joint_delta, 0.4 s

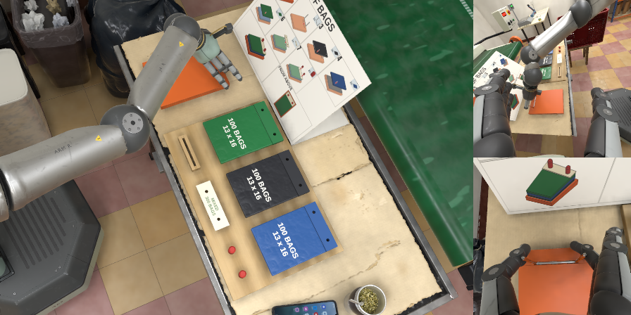R joints 71 3 -73 44 -53 -44 -152, 789 -32 833, 55 -6 -83, -16 -99 -4, 65, tips 0 -45 145, 23 90 139, 0 37 147, -23 90 139. L joints 72 56 -52 94 -65 41 121, 567 140 1128, 2 -91 -41, -93 14 -35, 126, tips 0 76 145, 23 -74 147, 0 -74 147, -23 -74 147. Torso joints 701. Base. Camera 281 -616 2013, 29 24 -93, 82 -55 12

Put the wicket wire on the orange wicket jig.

R486516498548487480530484t500503500i500505496m500495500r500505496 B500500500
